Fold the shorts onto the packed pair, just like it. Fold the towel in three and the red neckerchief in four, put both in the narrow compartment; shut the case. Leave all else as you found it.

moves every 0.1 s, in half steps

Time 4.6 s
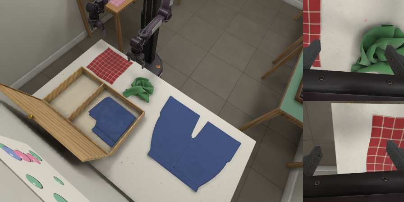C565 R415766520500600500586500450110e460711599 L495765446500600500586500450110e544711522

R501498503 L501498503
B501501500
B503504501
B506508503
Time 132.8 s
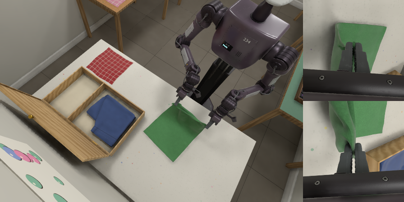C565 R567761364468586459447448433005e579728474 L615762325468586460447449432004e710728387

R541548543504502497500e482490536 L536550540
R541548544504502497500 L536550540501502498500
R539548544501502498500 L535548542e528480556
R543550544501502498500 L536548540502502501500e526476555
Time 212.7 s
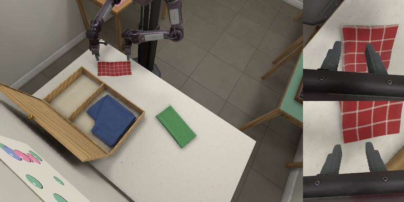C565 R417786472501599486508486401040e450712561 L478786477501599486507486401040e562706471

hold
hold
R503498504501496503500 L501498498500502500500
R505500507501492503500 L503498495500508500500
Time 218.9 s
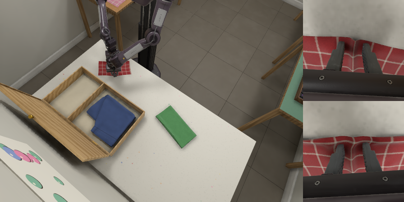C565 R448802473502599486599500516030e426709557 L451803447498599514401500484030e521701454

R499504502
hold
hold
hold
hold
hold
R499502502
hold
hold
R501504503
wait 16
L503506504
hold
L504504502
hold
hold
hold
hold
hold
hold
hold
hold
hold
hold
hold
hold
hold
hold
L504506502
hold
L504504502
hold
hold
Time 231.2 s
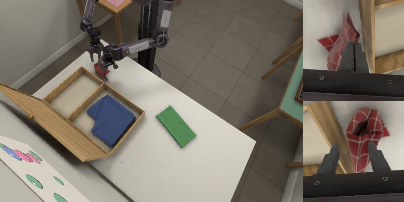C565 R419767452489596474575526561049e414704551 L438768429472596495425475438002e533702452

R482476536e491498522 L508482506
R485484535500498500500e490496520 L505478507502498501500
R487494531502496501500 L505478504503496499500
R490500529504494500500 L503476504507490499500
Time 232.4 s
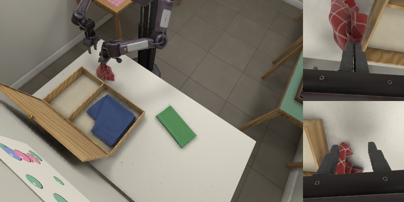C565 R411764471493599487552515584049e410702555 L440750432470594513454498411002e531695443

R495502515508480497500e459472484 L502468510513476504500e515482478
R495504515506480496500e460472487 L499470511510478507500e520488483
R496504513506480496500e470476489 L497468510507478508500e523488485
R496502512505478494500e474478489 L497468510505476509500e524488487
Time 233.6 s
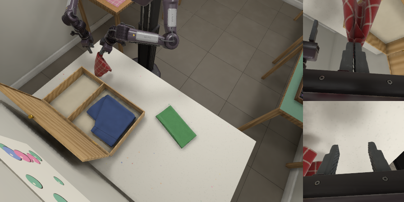C565 R408768477515599499506501600049e391686550 L436730439445584497508501400002e547691438

R499500502500492496500e490488488 L499486506496490507500
R504500502499496497500 L500492504498494504500
hold
hold
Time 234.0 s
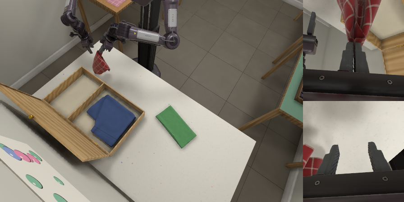C565 R408768477517599499501500600049e390685549 L436728440443582492513500401002e548692439

R502500501500500500500
hold
hold
hold
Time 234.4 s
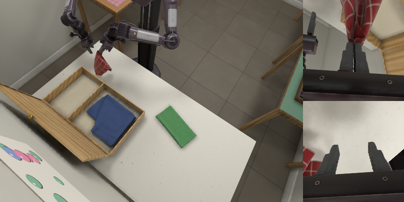C565 R408768477517599499501500600049e390685549 L436728440443582493513500401002e548692439

hold
hold
hold
hold
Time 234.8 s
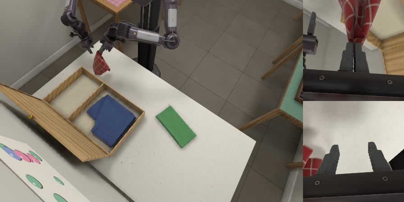C565 R408768477517599499501500600049e390685549 L436728440443582493513500401002e548692439

hold
hold
hold
hold
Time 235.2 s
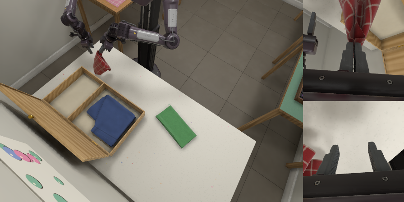C565 R408768477517599499501500600049e390685549 L436728440443582493513500401002e548692439

hold
hold
hold
hold
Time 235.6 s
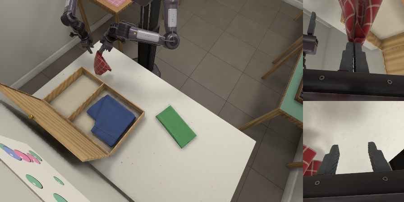C565 R408768477517599499501500600049e390685549 L436728440443582493513500401002e548692439

hold
hold
L505504503500498500500
L510514503500494500500
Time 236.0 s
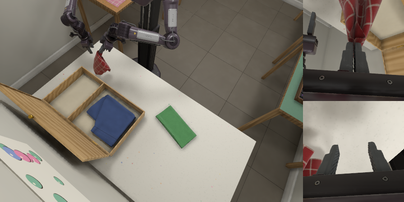C565 R408768477517599499501500600049e390685549 L436729440443582492514500401002e548692439

L516526503500490500500
L524536505499488502500
L532544507499492502500
L539546508
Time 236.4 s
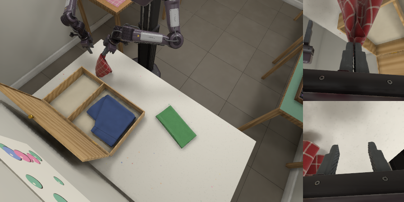C565 R408768477517599499501500600049e390685549 L441737441444582488520500402002e556693443

L544544510
L547544512500498500500
L550540511
L552540512
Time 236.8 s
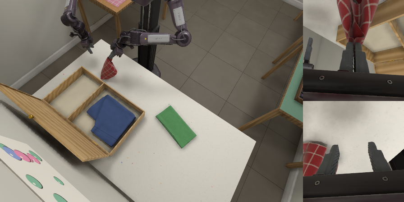C565 R408768477517599499501500600049e390685549 L451747443444582488521500402002e568690446

L552540512
L550540511
L549542513
L547542512
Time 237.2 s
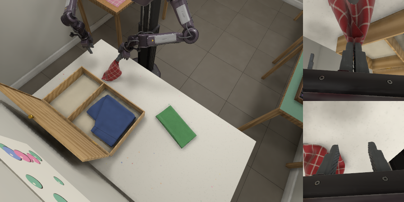C565 R408768477517599499501500600049e390685549 L462756446444582488521500402002e578686448

L547544512499500497500
L547544510500500496500
L546544511501500494500
L546544511501500494500
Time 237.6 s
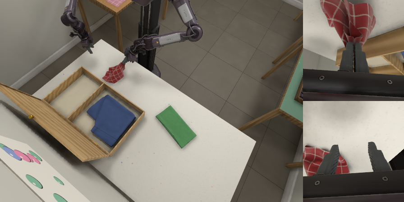C565 R408768477517599499501500600049e390685549 L472766448447584488521500402002e583683451

R501498503 L546542511501500494500
L547542512502500492500
L549542513502500492500
L550542511502500492500
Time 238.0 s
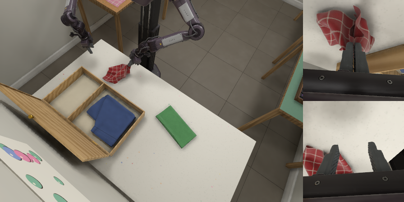C565 R408768477517599499501500600049e390685549 L483776450451587489521500402002e586681452

L550540511502498492500
L549538513502500492500
L550538511502500492500
L550538511503500490500
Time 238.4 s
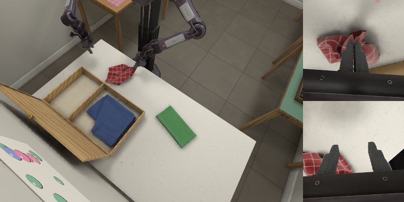C565 R408768477517599499501500600049e390685549 L492784452456589491521500402002e588680454

L546534511501500489500
L541528511500500491500
L529518510501500494500
L518510504
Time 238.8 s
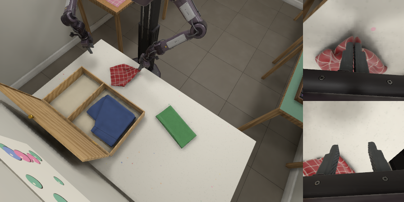C565 R408768477517599499501500600049e390685549 L502791454463592492521500402002e589680455

hold
hold
hold
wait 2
L498500504
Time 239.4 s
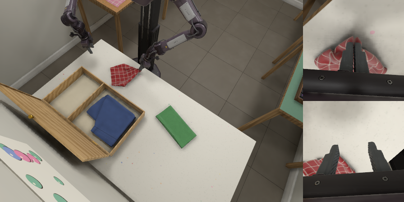C565 R408768477517599499501500600049e390685549 L503792454463593492521500402002e590680455

L496500503
L499498502
hold
hold
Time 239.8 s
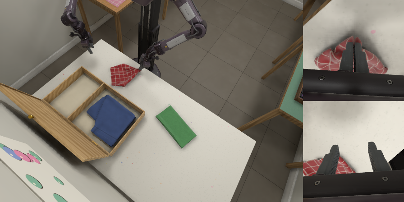C565 R408768477517599499501500600049e390685549 L503792454463593492521500402002e589680455

hold
R506498492500498500500e496492480
R514500476e495486464
R527502455500496500500e501484440
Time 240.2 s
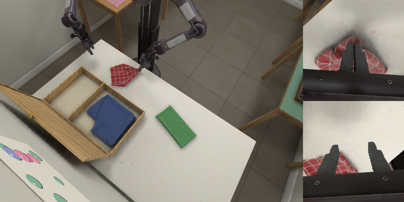C565 R410769473517599500500500600049e389683545 L503792455463593492521500402002e589680455

R536504440502494501496e509486422
R545508431501492503500e526494415 Le495500493
R552514430500492504494
R554518435498492504500
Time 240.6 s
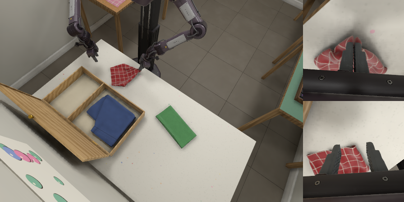C565 R421772457515599502494499600043e394682527 L503792454463593492521500402002e589679454

R552522443497492505497
R550526453499492506500
R549530459499492506500
R544532464498492508500
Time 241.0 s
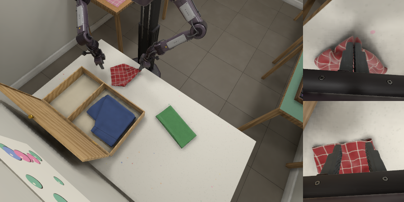C565 R432778446511599502488499599040e406683514 L503792454463593492521500402002e589679454

R543532468496494507496
R543536476496494507500
R540540486498494508500
R540542500498494508500
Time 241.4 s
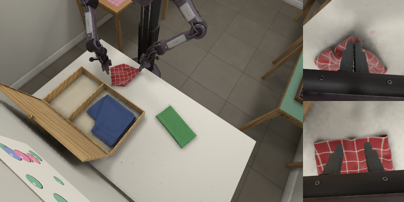C565 R441787441505600502483499599036e419684505 L503792454463593492521500402002e589679454

R539542512497494510500
R529532514
R519520512498498504500
R505508507
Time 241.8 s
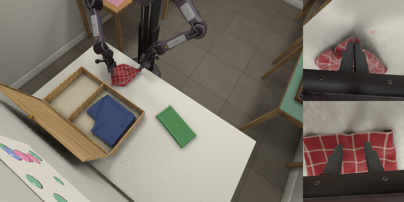C565 R447794443500600501480499598036e425687505 L503792455463593492521500402002e589679454

hold
hold
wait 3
R499498506
hold
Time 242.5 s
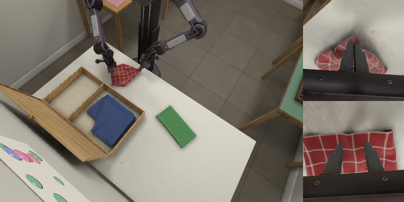C565 R447794443500600501480500598036e425687505 L503792454463593492521500402002e589679454

hold
hold
R501506503
R501516503
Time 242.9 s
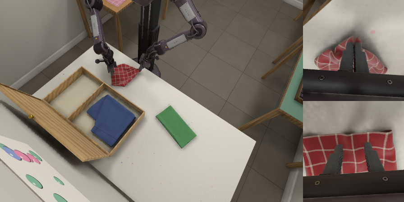C565 R447794443500600501481499598036e425688505 L503792454463593492521500402002e589679454

R502524501497502501500
R502528501
R501524503
R501516503
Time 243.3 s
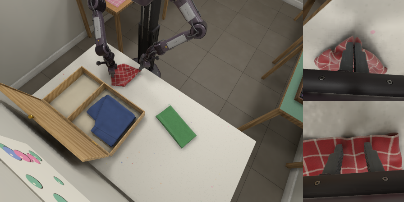C565 R448800443500600500481500598036e431688504 L503792454463593492521500402002e589679454

R501508503
hold
hold
hold
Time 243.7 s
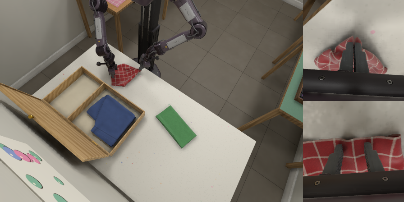C565 R448802443500600500481500598036e432689504 L503792454463593492521500402002e589679454

R498500504
hold
R501500503
R501500503
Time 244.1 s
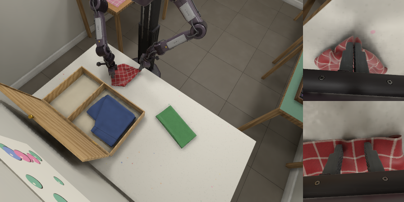C565 R448802443500600500481500598036e433688503 L503792454463593492521500402002e589680454

R500500504
R500502504500500500497
R498502504500500500509
R498502504500500500504
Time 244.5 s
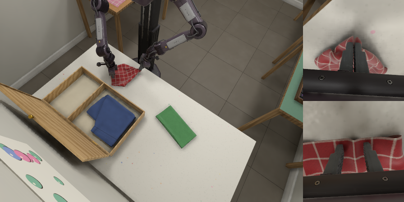C565 R448803443500600500481500598033e435688503 L503792454463593492521500402002e589679454

hold
hold
hold
hold
hold
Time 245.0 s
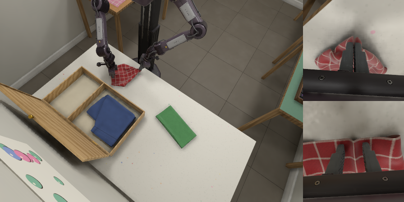C565 R448803443500600500481500598030e436688502 L503792454463593492521500402002e589680454

R500502504498500499496
hold
hold
hold
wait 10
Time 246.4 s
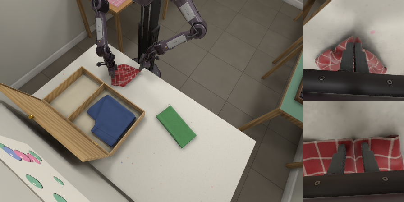C565 R448803443500600500481500598026e435688502 L503792454463593492521500402002e589680454

R498504504
hold
R500502504
hold
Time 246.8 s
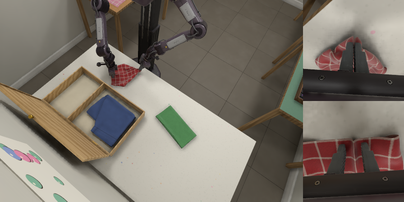C565 R448803443500600500481500598026e435688502 L503792454463593492521500402002e589680454

hold
hold
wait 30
R500500504499502502495
hold
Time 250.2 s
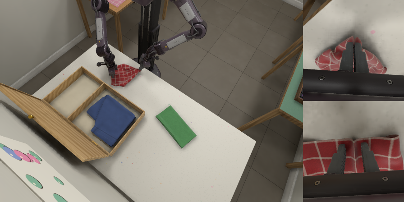C565 R448803443499600500482500598026e435688503 L503792454463593492521500402002e589680454

R498502504498500499500
hold
R500502504
hold
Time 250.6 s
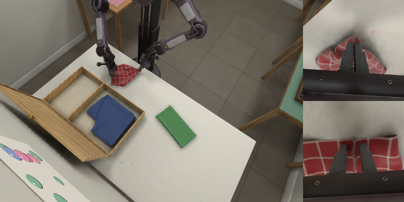C565 R448803443500600500482500598021e435688503 L503792454463593492521500402002e589679454

R501502503500500500496
hold
R498500504498500499496
R498500504
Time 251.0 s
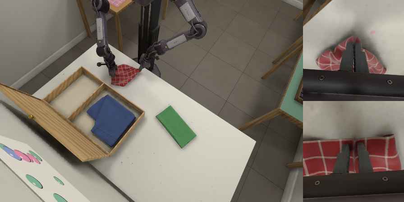C565 R448803443500600500481500598013e435688502 L503792454463593492521500402002e589680454

hold
hold
R500502504
hold
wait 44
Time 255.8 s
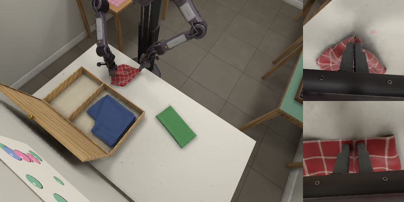C565 R448803443500600500481500598013e435688503 L503792454463593492521500402002e589680454

R498500504500500500496
hold
R500502504
hold
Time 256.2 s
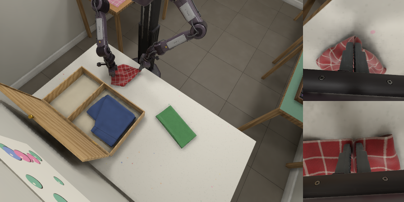C565 R448803443500600500481500598008e436688502 L503792454463593492521500402002e589680454

hold
hold
R498502504498500499497
hold
R499500506
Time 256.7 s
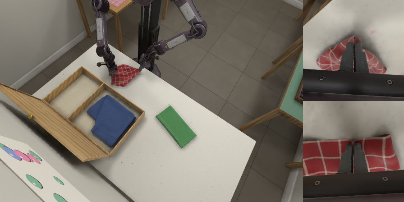C565 R448803443500600500481500598002e435688502 L503792454463593492521500402002e589680454

R499502506
hold
hold
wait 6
R497504505
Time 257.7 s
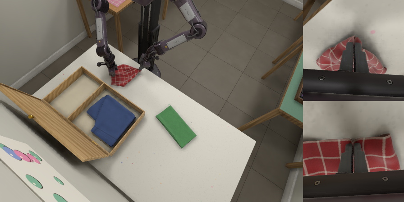C565 R448803443500600500481500598002e435688503 L503792454463593492521500402002e589680454

hold
R497502505
hold
hold
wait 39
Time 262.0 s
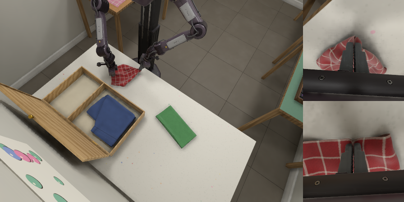C565 R448803443500600500481500598002e435688503 L503792454463593492521500402002e589680454

R496496505 L497496501501500498500
R493488505 L497490501502500496500
R489472504 L496482500502500492500
R487458505 L493478501502500487500
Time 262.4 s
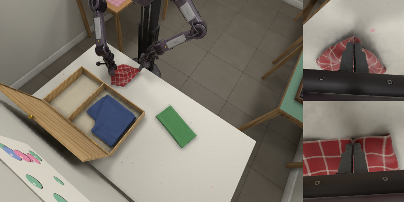C565 R447800443500600500481500598002e430688504 L502790454466594493521500402002e589679453

R485450504 L490472502503500486500
R483446503 L492470503504502482500
R486448502 L495472502505502476500
R488450501 L500474500505500471500
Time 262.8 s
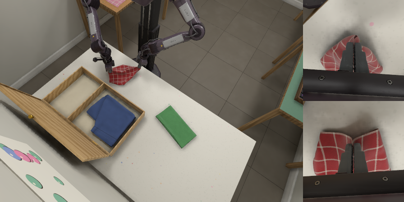C565 R443789443500600499481501598002e419686507 L501784454479598496520500402002e585681451

R490452502499500502500 L500476500504500469500
R487454503497502501500 L497474501502502468500
R483452503496502498500 L494464499500502478500
R481448502495502497500 L488456496496502489500
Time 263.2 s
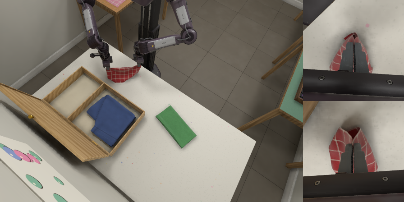C565 R441780443500600498482502598002e412684510 L500779453498600498519498402002e575690450

R479448503492504498500 L480452495492504494500e461514483
R475450501492504498500 L474450494490504497500e453504468
R470458498492504498500 L469458491490504497500e445488448
R468464498489504499500 L466466492492504498500e433466427
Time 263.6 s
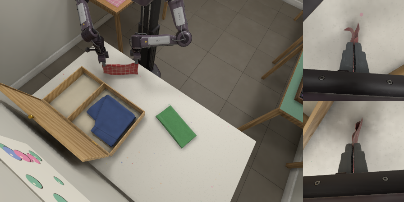C565 R435767442501600491485509598002e404682515 L495767451501600491515491402002e566690443

R463472498489504499500 L465472489490502497500e423450417
R455480496486504497500 L459480484486502497500e411448427
R453490492484504497500 L456490481484504497500e411460450
R457504492486502497500 L460502482486504497500e425476472
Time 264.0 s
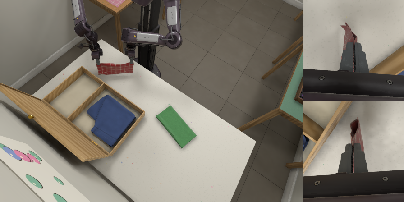C565 R425763440502598481488519597002e396680522 L486763447503598481513481403002e548679428

R469510491487502498500 L469510485487502498500e446488487
R483510494491502500500 L483510489492502498500e465492494
R493506496 L491506496496502500500e482494496
R498504499 L498504499e493498496
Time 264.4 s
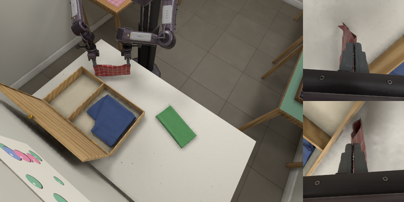C565 R420765439502597475489526596002e394681526 L481765445504597475511474404002e539677426

hold
hold
hold
hold
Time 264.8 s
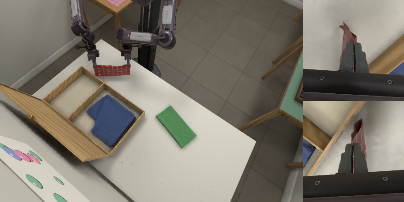C565 R420766438502597474490526596002e394681526 L481765444503597475511474404002e539677426

hold
hold
R501502503 L501502503
R502508501 L501508503e493492496
R501518503498500499500 L500518504e489490495
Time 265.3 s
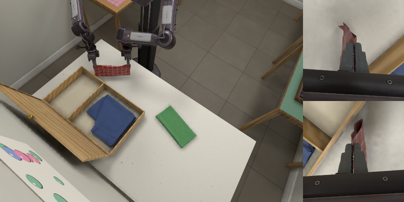C565 R420767438502597474490526596002e395681525 L481766445503597475511474404002e539677426

R501524507 L500524509499500502500e489498499
R499524520498500499500 L499524520497500501500
R497520530 L498522530
R496520536496500500500 L497520538496500500500
